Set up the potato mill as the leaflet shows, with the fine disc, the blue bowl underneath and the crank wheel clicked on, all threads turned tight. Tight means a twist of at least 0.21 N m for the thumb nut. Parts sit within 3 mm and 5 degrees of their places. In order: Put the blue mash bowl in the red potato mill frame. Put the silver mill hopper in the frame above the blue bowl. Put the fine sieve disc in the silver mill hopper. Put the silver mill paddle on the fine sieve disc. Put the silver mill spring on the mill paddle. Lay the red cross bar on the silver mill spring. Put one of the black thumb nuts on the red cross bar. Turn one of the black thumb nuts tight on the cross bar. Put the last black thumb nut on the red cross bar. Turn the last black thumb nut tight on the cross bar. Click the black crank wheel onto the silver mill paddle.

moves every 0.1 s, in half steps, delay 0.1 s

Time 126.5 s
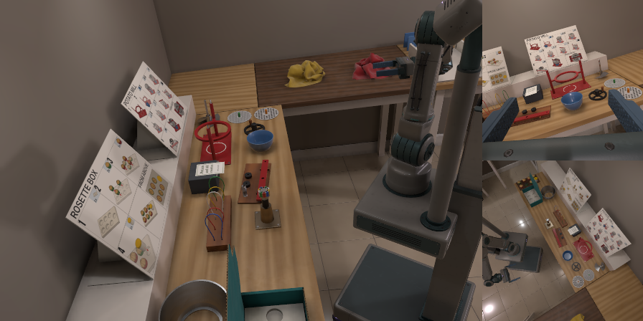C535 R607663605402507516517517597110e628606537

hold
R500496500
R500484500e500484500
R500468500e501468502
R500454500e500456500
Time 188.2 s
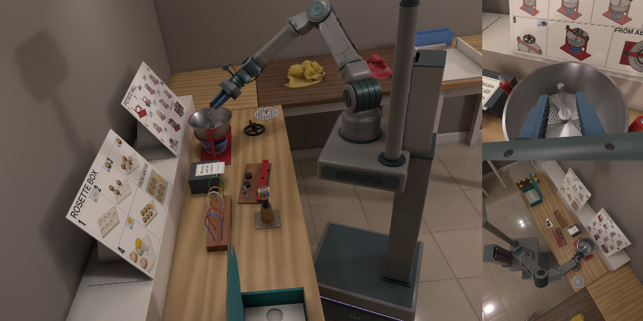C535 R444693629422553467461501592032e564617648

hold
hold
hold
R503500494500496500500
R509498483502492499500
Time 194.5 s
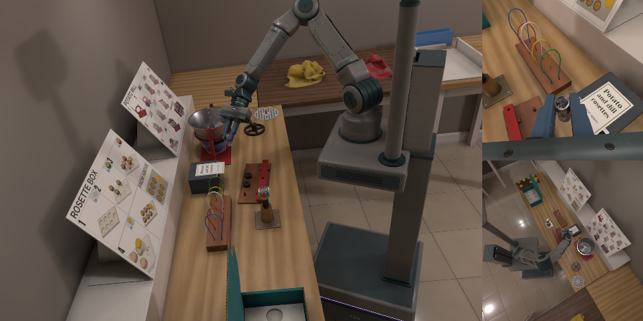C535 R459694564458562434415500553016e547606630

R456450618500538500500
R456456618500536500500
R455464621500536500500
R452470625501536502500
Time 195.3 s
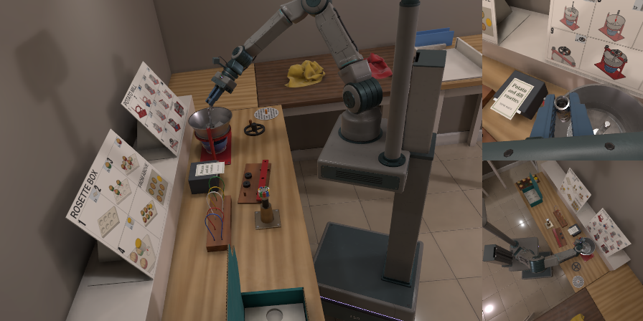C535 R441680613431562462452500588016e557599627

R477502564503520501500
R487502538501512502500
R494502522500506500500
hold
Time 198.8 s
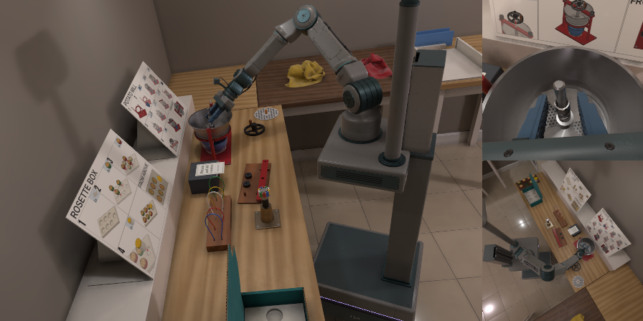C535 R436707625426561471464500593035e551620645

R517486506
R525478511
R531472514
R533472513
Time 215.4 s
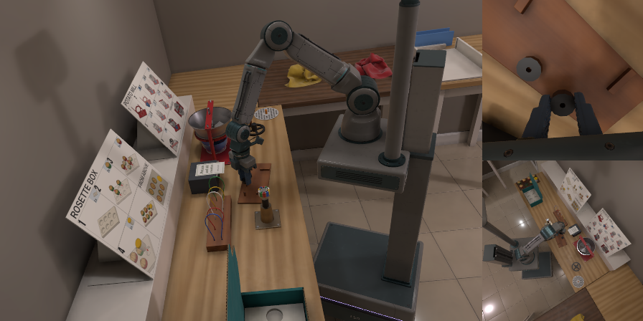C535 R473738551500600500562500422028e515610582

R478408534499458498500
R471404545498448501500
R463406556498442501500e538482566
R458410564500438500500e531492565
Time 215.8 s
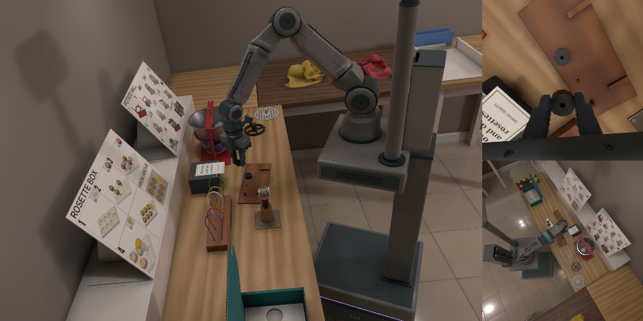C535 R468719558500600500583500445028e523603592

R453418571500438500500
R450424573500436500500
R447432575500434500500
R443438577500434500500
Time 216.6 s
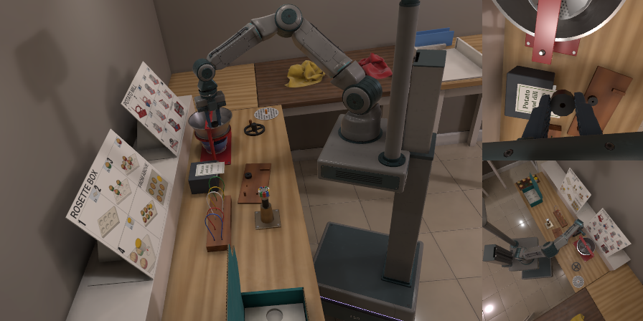C535 R447692588500600500594500533028e528609613

R465492548500456500500
R479496531501470502500
R488498516501484502500
hold
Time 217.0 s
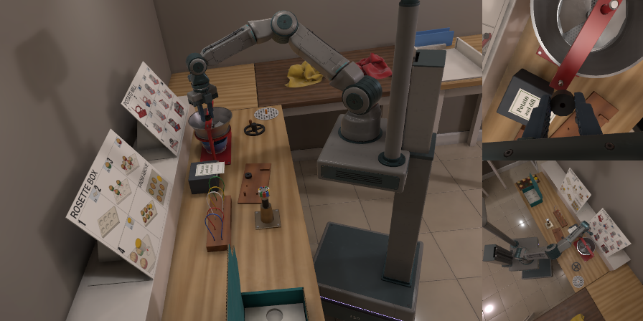C535 R440690597500600500581500558028e524615618

R498502501500498500500
hold
hold
R498502501
R498506501
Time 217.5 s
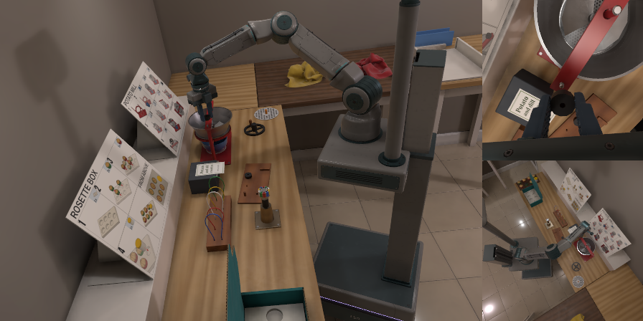C535 R440690597500600500580500560028e524616618

R498512504
R498518504
R496522505
R497522502
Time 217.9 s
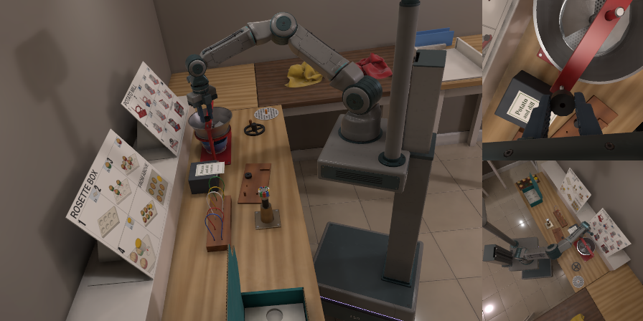C535 R439692598500600500580500560028e523617618

R498520501
R500516500
R500514500
R500510500
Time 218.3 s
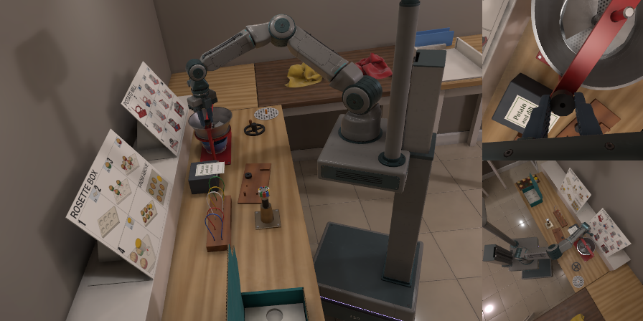C535 R439697598500600500580500560028e522619619

R500508500
hold
hold
R502504499500524500500e501500502
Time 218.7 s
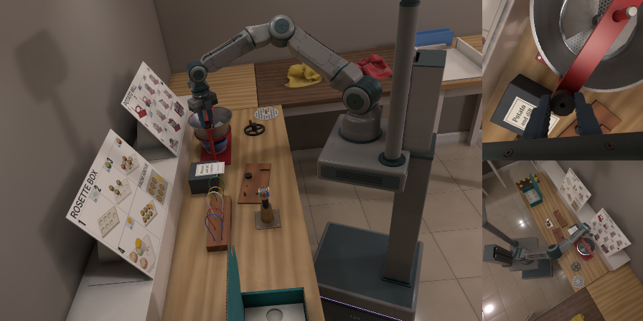C535 R439698598500600500580500560028e522619619

R502504499500552500500
R502504499500584500500
R502504499500608500500
R502502499500622500500
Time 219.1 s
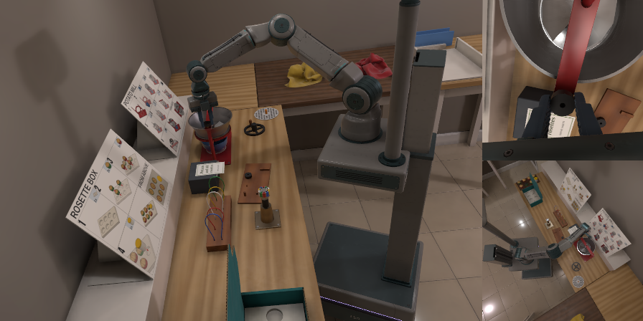C535 R439698598500600500598500521028e522617617

R502502499502624499500
R502502499502624499500e499484470
R502502499500624500500
R502502499500624500500
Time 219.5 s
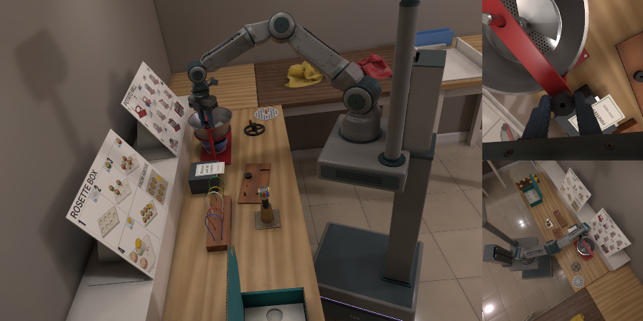C535 R439698598500600500579500439028e522613611

R502502499502624499500
R502502499502624499500
R502502499500624500500
R502502499500624500500
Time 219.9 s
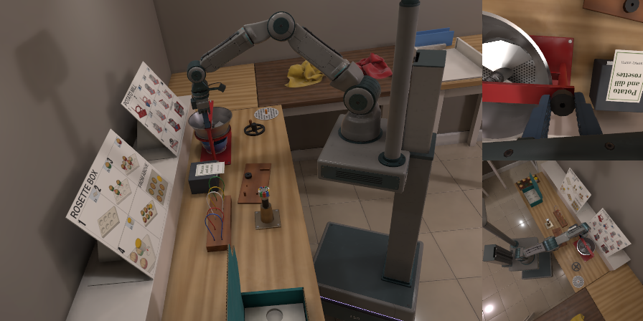C535 R439698599500600500504500400028e521610604

R502502499500622500500
R502502499500622500500e496492472
R502502499500624500500
R502502499500624500500
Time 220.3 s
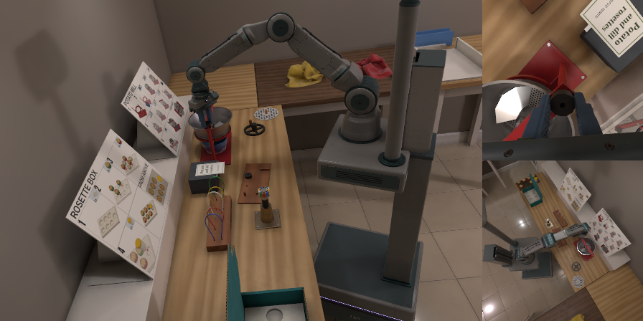C535 R439698599500600500426500433028e520608597

R502500499500624500500
R502500499500624500500
R502500499500624500500
R502500499502622499500
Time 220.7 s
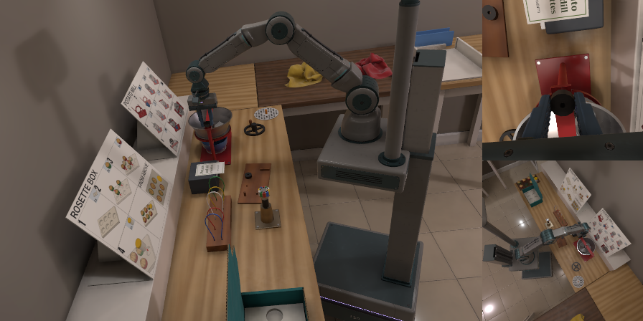C535 R439698599500600500401500514028e520607591

R502500499502622499500e497500471
R502500499503622501500
R502500499503620501500
R502500499503600501500
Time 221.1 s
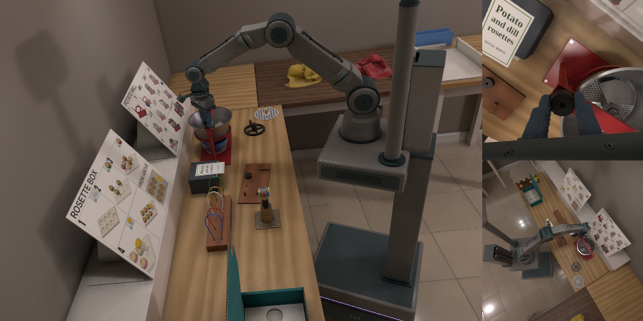C535 R439698599500600500446500584028e519607585

R502500499503572501500
R502500499502538499500
R502500499502514499500
hold
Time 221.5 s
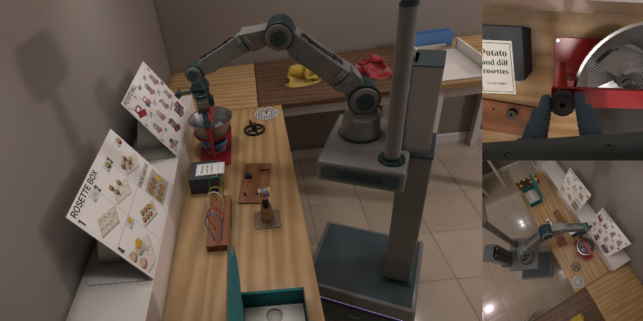C535 R439698599500600500488500599028e518607580

hold
R502500499502500499511
hold
hold
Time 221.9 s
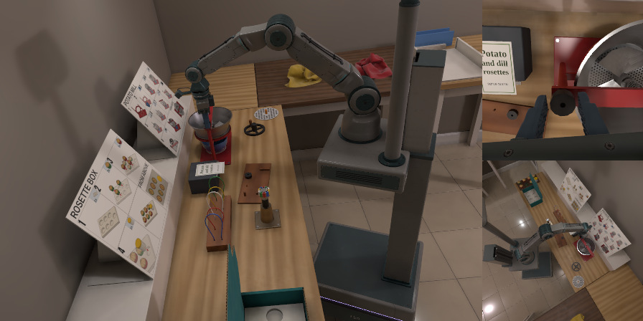C535 R439698598500600500489500599039e518607580

R500500500500498500500
R500500500500494500500
R500498500500476500500
R500498500500450500500
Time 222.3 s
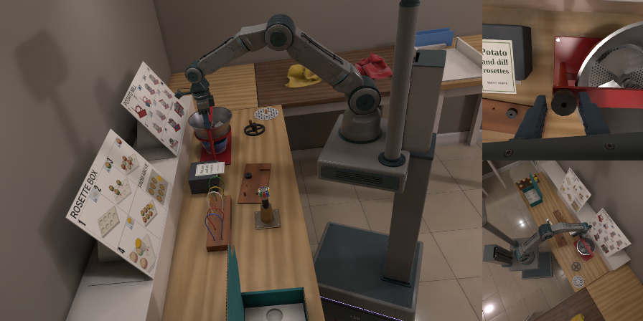C535 R439698598500600500485500599039e518607580

R501500502500418500500
R501500502500392500500
R500500500500380500500
R500500500499378498500e507500540
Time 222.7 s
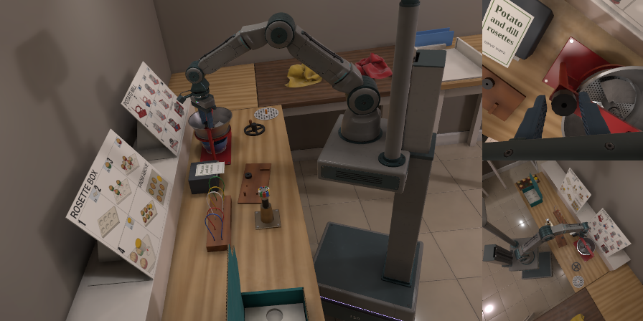C535 R439698598500600501430500572039e519606583

R500500500499378498500
R499500503497378499500
R500500500497378499500
R500500500499378498500
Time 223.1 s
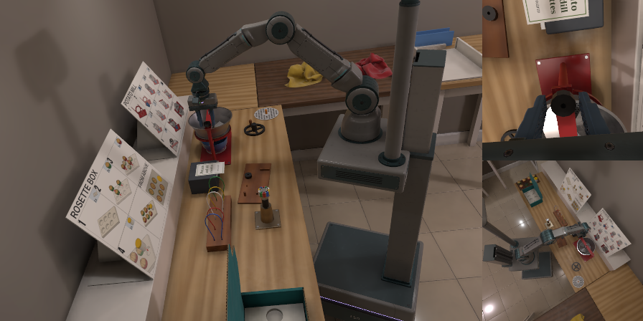C535 R439698598500600500400500493039e520607591

R500500500500376500500
R500500500500376500500
R500500500500378500500
R500500500499378498500
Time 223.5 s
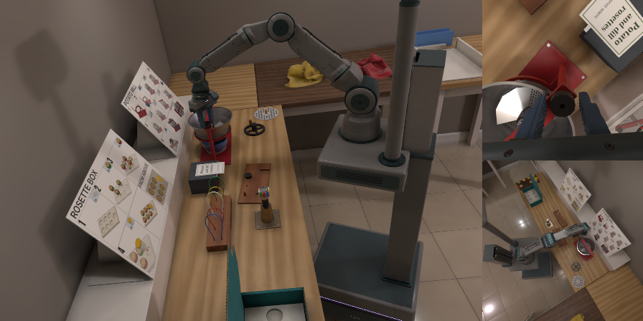C535 R439698598500600500442500419039e521608597

R500500500499378498500e504514539
R501500502500378500500
R501500502500378500500
R500500500500378500500
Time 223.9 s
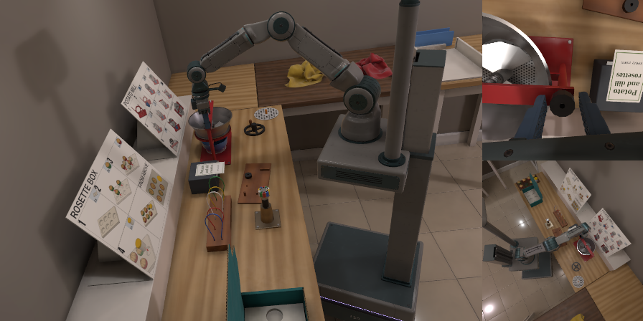C535 R439698599500600500524500403039e521610604

R499500498499378498500
R500500500499378498500
R501500502500378500500e502520536
R500500500498378501500
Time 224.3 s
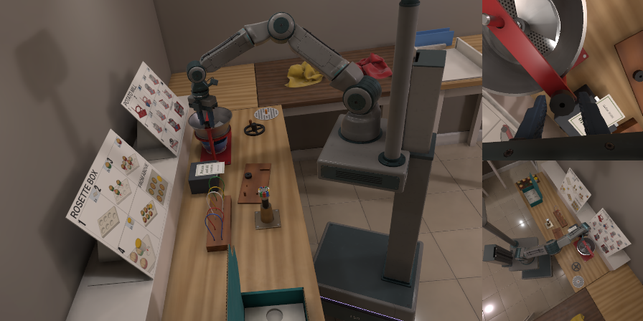C535 R439698598501600500590500456039e522613610

R500500500500378500500
R500500500500382500500
R502500499500402500500
R500500500500428500500
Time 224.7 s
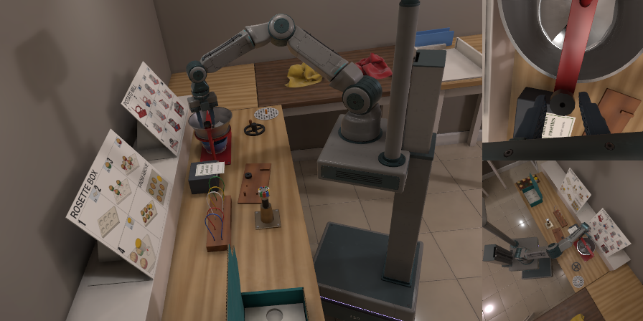C535 R439698598500600500592500538039e522617617

R500500500500460500500
R500500500500484500461
R500500500500498500500
hold
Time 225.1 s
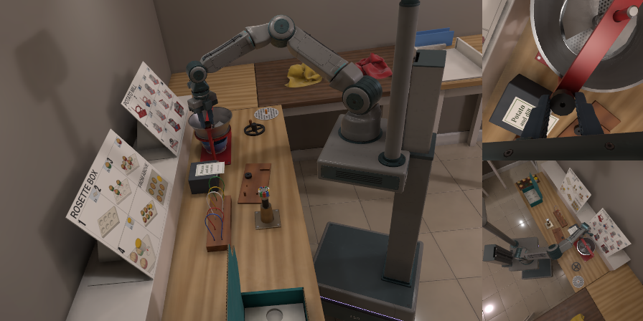C535 R439698598500600500580500560028e522619619

hold
R500500500500504500500
R500500500500524500500
R500500500500552500500e501494495
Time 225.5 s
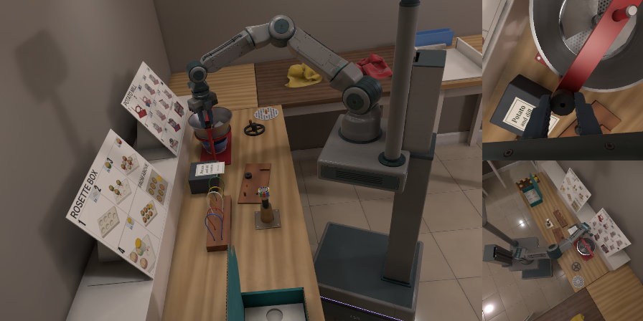C535 R439698598500600500581500558028e522619618

R500500500500584500500
R500500500500608500500
R500500500500620500500
R502500499500622500500
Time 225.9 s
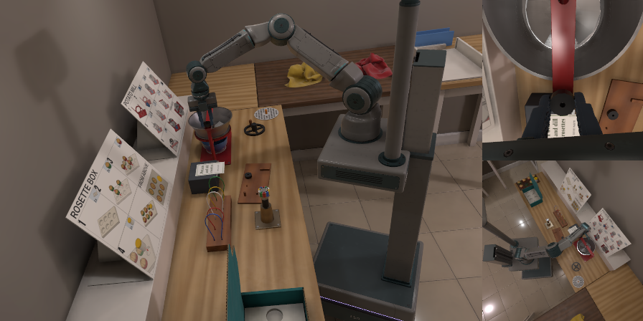C535 R439698598500600500600500499028e522617615

R503500501500622500500
R503500501500622500500e500484472
R503500501502622499500
R503500501502622499500
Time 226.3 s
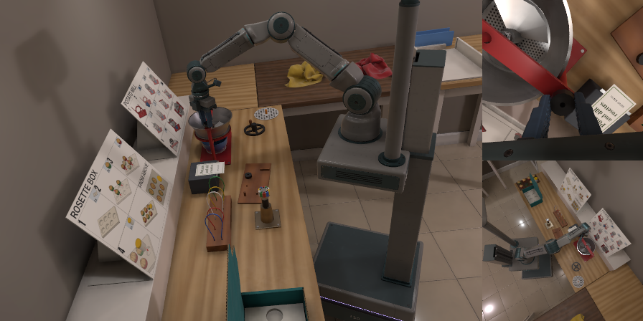C535 R439698598500600500564500423028e522612609

R503500501502622499500
R502500499502624499500
R503500498502624499500e499488470
R503500498502622499500
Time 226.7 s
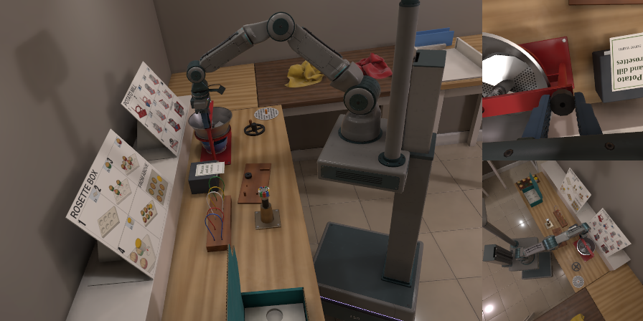C535 R439698599500600500481500402028e521610602

R503500498502622499500
R503500498502622499500
R503500498502622499500
R503500498502622499500
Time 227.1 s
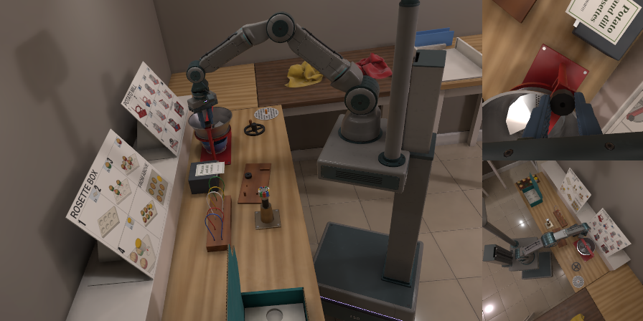C535 R439698599500600500413500451028e520608596

R503500498502622499500
R503500498502622499500
R502500499502622499500e496498472
R501500497502622499500
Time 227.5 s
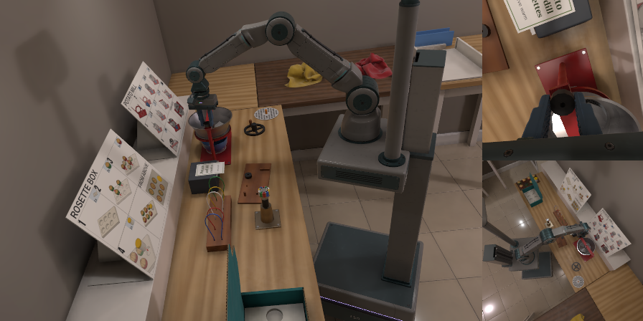C535 R439698599500600500406500535028e519607589

R501500497500622500500
R501500497500620500500
R501500497500598500500
R501500497500572500500
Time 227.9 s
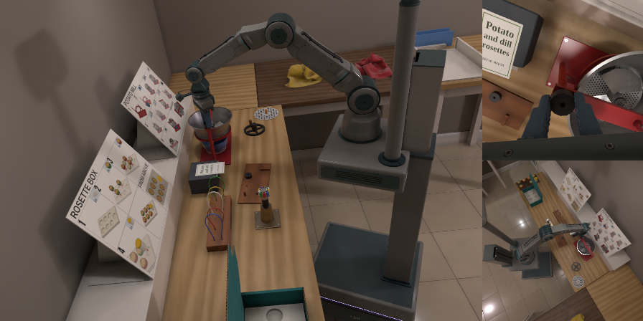C535 R439698599500600500464500593028e518607583

R501500497500540500500
hold
hold
hold
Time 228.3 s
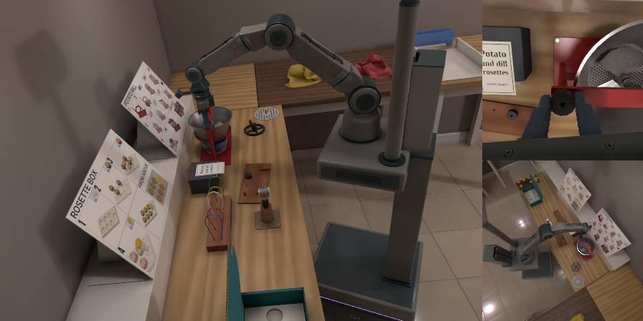C535 R439698599500600500489500599028e518607580

R502500499500498500511
hold
hold
hold
R500500500500486500500
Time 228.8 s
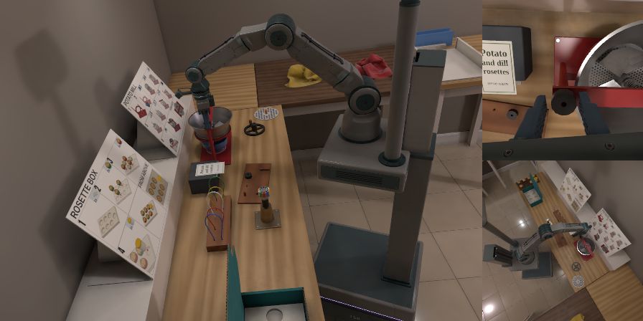C535 R439698598500600500488500599039e518607580

R500500500500464500500
R500500500500434500500
R501500502500404500500
R501500502499384498500
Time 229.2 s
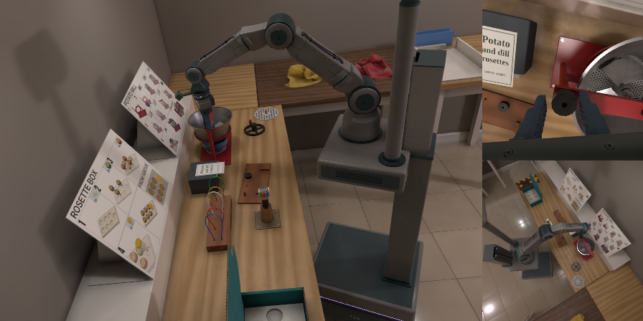C535 R439698598500600500464500593039e518606582

R500500500499378498500
R498500501500378500500e506502538
R500500500500378500500
R501500502500378500500
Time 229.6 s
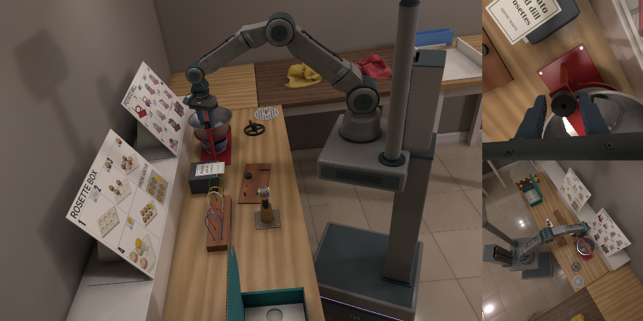C535 R439698598500600500407500536039e519607588

R500500500499378498500
R500500500499378498500
R500500500499378498500
R500500500500378500500
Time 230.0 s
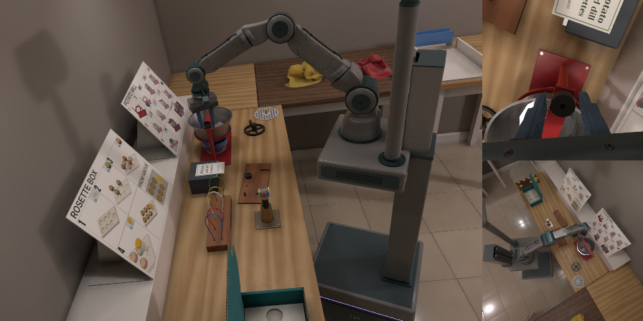C535 R439698598500600500413500452039e520607595

R500500500500378500500e504510539
R500500500499376498500
R501500502499378498500
R500500500499378498500
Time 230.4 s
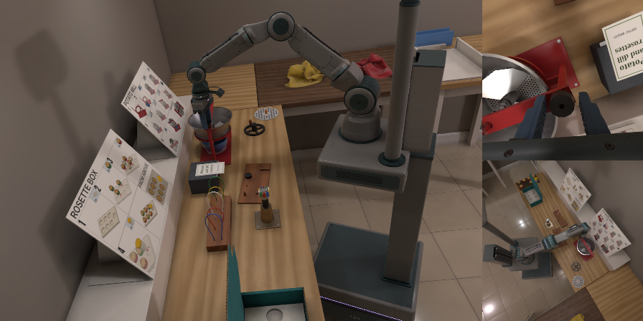C535 R439698598500600501481501402039e521609602

R502500499500378500500
R500500500498378501500
R500500500498378501500
R500500500500378500500
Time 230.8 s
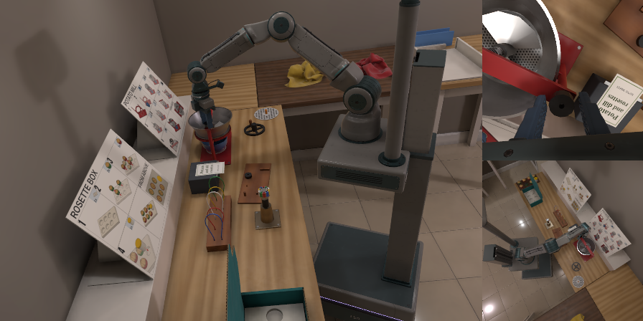C535 R439698598500600500563500422039e522612608

R500500500500376500500e500524535
R500500500500376500500
R501500502500378500500
R500500500500392500500
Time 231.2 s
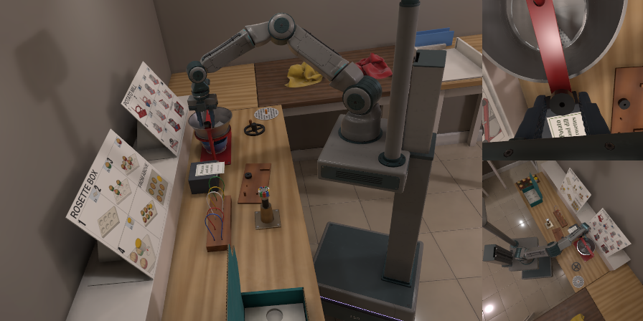C535 R439698598500600500600500499039e522616615

R500500500500414500500
R500500500500444500500
R502500499500474500500
R502500499500494500461
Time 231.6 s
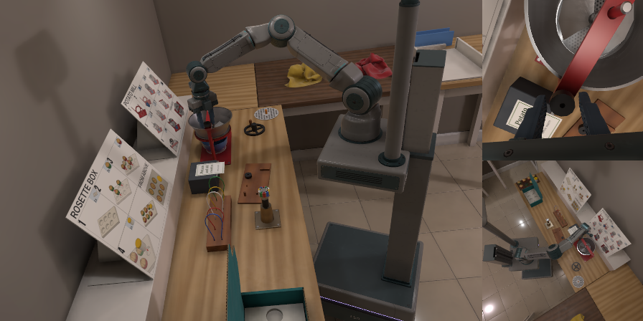C535 R439698599500600500582500558039e522619619

R500500500
hold
hold
R501500502500514500500
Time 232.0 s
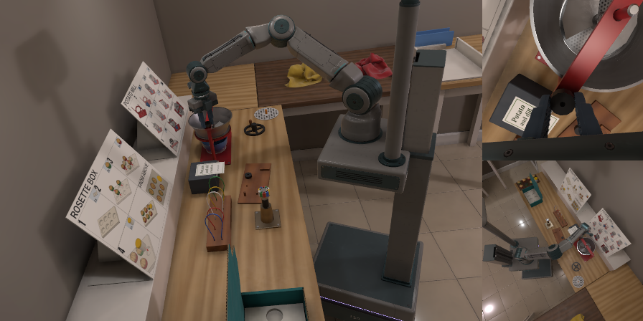C535 R439698598500600500580500560028e522619619

R501500502500536500500e498498497
R500500500500566500500
R500500500500596500500
R501500502500616500500
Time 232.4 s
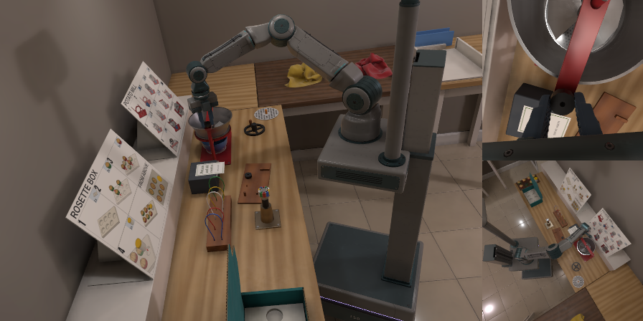C535 R439698598500600500595500531028e522618618

R501500502500624500500
R501500502500624500500e498482473
R503500501500622500500
R503500501502622499500
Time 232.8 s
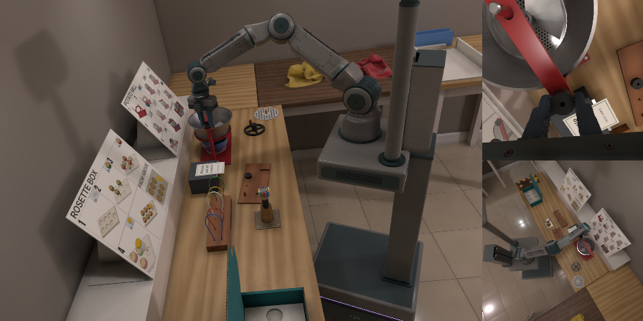C535 R439698598500600500585500448028e522614612

R503500501502624499500
R504500500502624499500
R504500500502622499500
R504500500502622499500
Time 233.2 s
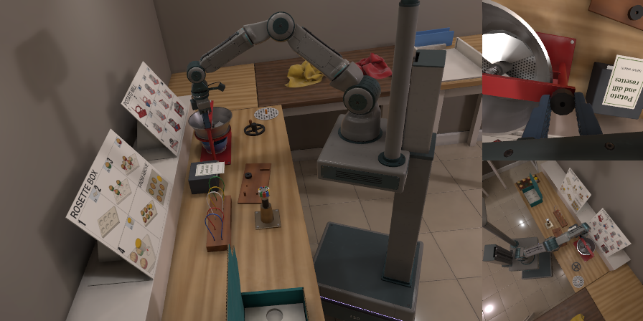C535 R438698598500600500514500401028e521611605

R504500500502624499500e497490471
R504500500502624499500
R504502500502622499500
R503502498502622499500
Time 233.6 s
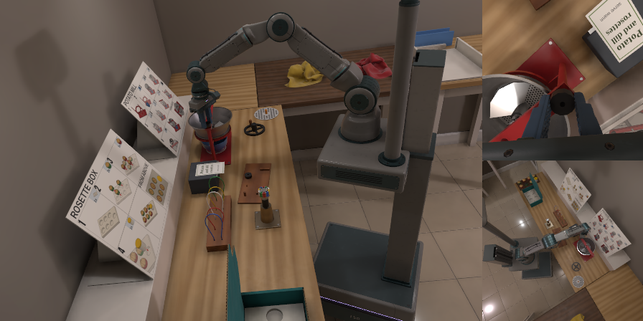C535 R438698599500600500433500426028e521608599

R503502498502622499500
R503502498502622499500
R502502496502622499500
R502502496502624499500
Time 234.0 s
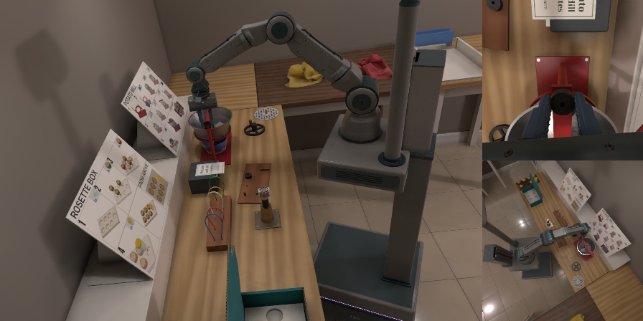C535 R439698599500600500400500503028e520607592

R502502496500624500500e496500470
R501502497500622500500
R501502497500622500500
R501502497500610500500
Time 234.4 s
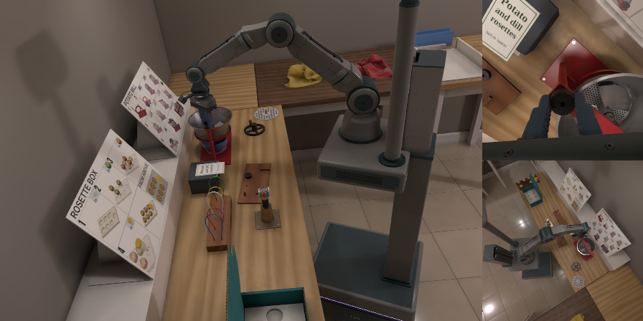C535 R439698599500600500438500578028e519607585

R501500497502586499500
R499500498502556499500
hold
R499500498
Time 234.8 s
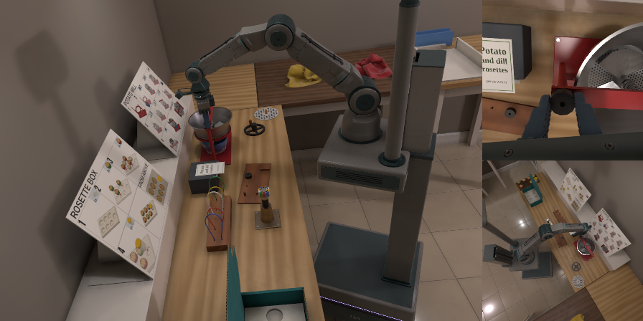C535 R439698599500600500488500599028e518607580

hold
hold
R499500498500500500511
hold
hold
